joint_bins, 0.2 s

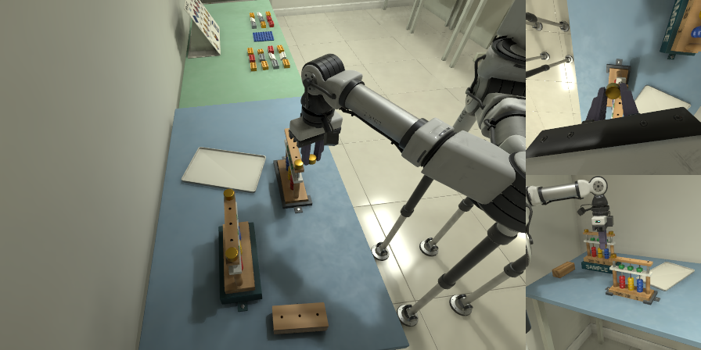R joints -61 98 80 119 78 94 13, 659 1 1018, 0 -1 -100, 95 31 0, 24. Torso joints 668. Base. Camera 822 490 1521, -5 -66 -75, -99 12 -4

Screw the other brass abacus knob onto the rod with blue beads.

134 133 126 127 123 128 102 35 128 128 128 128
